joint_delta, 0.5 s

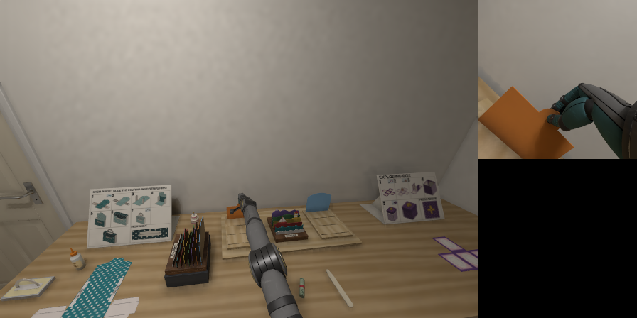R joints -12 70 -23 39 40 11 -19, 799 56 139, 45 0 -89, 89 2 45, 0, tips 13 33 104, 18 44 106, 3 44 105. Torso joints 533. Base. Camera 33 149 743, 92 -10 -38, -11 -99 0

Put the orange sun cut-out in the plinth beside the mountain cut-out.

R492478467488491539532500t501510496i499494497m500498499
